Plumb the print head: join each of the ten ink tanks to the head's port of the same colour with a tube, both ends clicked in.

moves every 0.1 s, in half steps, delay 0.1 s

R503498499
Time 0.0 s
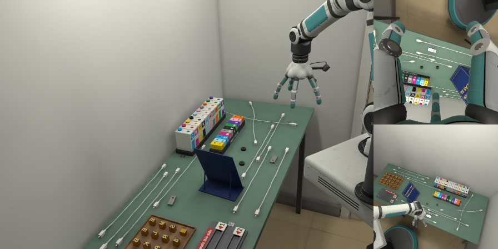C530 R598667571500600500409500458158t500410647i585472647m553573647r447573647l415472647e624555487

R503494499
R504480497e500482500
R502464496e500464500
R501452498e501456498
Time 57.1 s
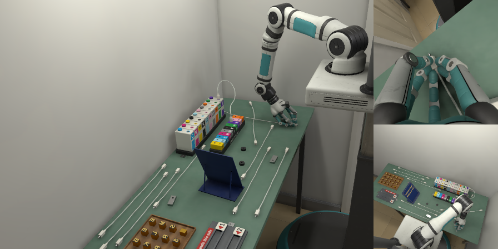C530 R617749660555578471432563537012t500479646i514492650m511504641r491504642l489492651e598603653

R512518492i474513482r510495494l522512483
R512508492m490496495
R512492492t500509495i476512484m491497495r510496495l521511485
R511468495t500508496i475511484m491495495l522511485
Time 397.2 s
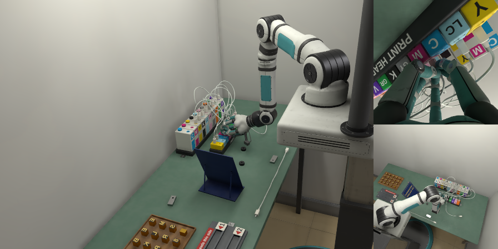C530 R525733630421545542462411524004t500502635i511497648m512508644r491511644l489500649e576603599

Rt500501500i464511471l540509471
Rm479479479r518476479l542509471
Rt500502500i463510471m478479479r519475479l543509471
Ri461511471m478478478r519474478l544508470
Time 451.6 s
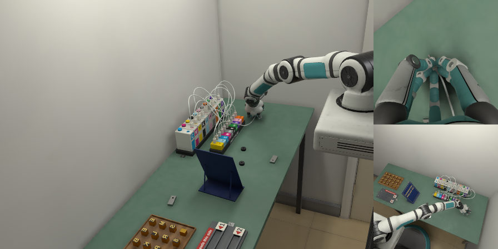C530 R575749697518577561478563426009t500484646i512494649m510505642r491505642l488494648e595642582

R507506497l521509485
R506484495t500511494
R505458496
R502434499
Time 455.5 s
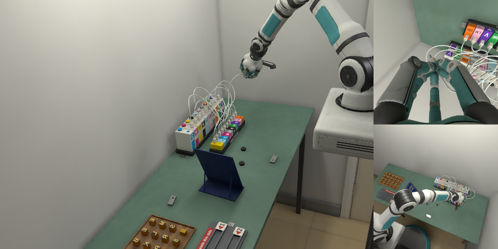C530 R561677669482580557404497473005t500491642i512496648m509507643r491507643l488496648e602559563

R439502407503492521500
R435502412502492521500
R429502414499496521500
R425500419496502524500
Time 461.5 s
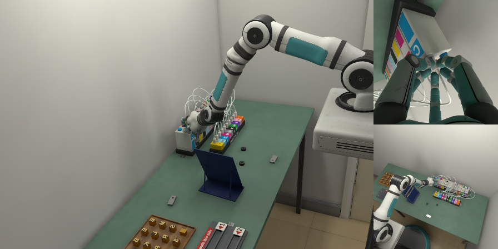C530 R480714612452557567465418545020t500482646i517494646m511514646r489514646l483494646e555590545

R517480481t500494502i502499501m501502500r499502500l498500501
R529468464t500501499i502499500l497500501
R534462457t500503498m501501500
R524474473
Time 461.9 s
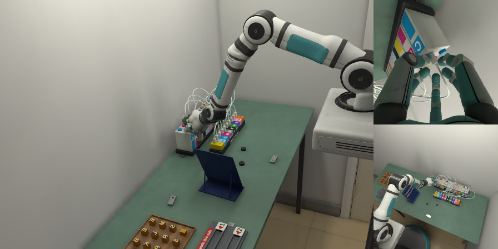C530 R483710608452557567465418545030t500474649i520493647m512517647r488518647l481494647e556584542

hold
R501500502t500501499
hold
hold
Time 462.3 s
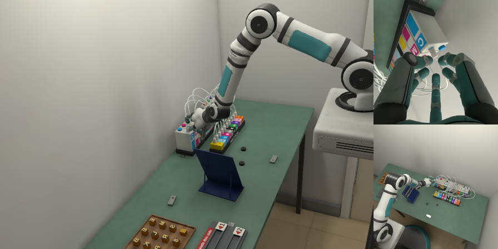C530 R486707604452557567465418545028t500477647i521493647m513518647r487518647l479494647e557580541

hold
hold
R504498503
hold
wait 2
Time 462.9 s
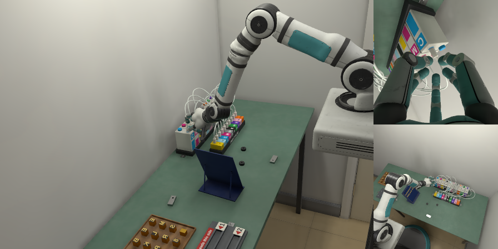C530 R486707605452557567465418545028t500478646i521493647m513518647r487518647l479494647e558580541

R507474501t500497500i504499500m502503500r498502500l497498500
R511448504501498502500t500493500i507498500m504506500r496505500l493497500
R521428506501492502500t500490500i510497500m506508500r494508500l491497500
R532418507502488504500t500489500i511497500m507509500r493509500l489497500
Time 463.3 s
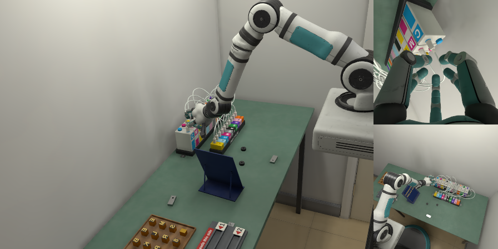C530 R487699605450556566465417544036t500473646i525492647m515521647r485521647l475492647e560576540

R541412511503484505500t500489500i511496500m507510500r492510500l489496500
R546414513503482505500t500489500i511496500m507510500r492510500l488496500
R559424516502482504500t500491500i510497500m506509500r494509500l490497500
R569434518501482502500t500494500r496506500
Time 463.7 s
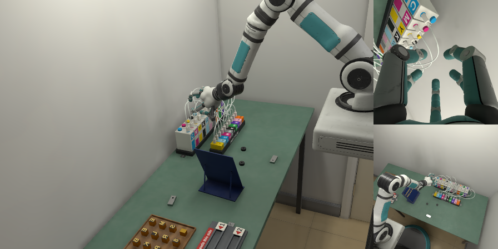C530 R496680607441553561463415538064t500459647i537488647m523532647r477532647l462488647e573560540

R579450522499482498500
R589466523498484496500m501501500
R594480523497486495500
R594490523494486492500
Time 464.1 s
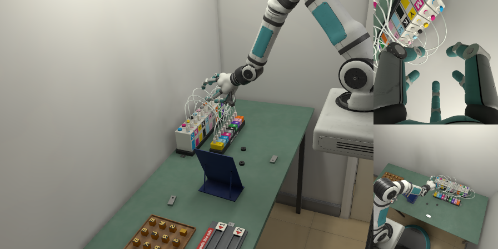C530 R514671612434554552457416533073t500455647i542486647m526536647r474536647l458487647e589549541

R594500523493488490500
R595506523495490489500
R593512522495490489500
R590522521494490487500
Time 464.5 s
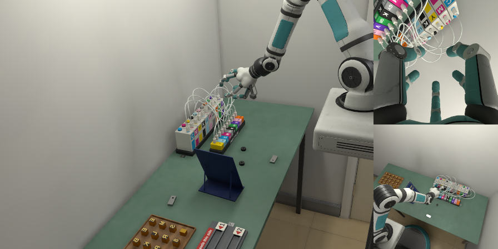C530 R535671617434561544448421533074t500455647i543486647m526536647r474537647l458486647e602545544

R583536520490490485500
R571548519490492485500
R554550514492494488500
R535542508493494490500
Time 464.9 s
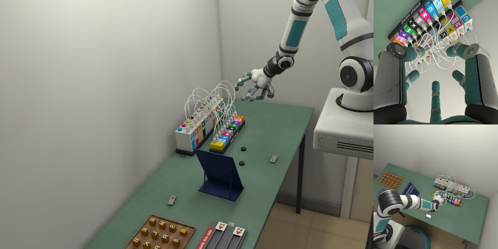C530 R552681621439571535438429534074t500455647i543486647m526536647r474537647l458486647e609547551

R517524503
hold
R501498497500500500500
hold
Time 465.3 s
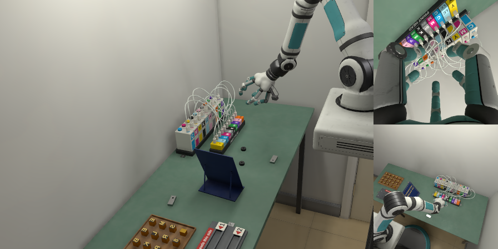C530 R556685622440574532435432534074t500455647i543486647m526536647r474537647l458486647e609550555

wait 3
R501498497
R499498498
hold
R501498497
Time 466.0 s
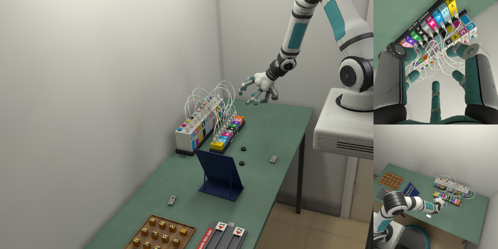C530 R555685622440574532435432534074t500455647i543486647m526536647r474537647l458486647e609550555

hold
hold
hold
hold
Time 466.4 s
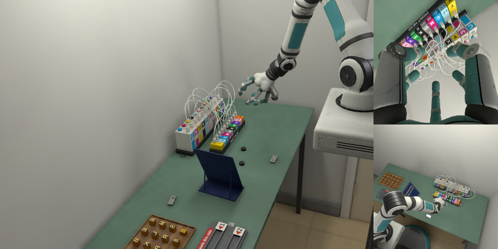C530 R555685621440574532435432534074t500455647i543486647m526536647r474537647l458486647e609550555

hold
hold
hold
hold
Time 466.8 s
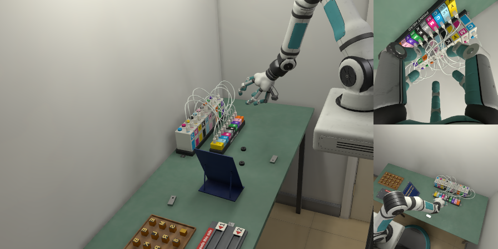C530 R555685621440574532435432534074t500455647i543486647m526536647r474537647l458486647e609550555

done
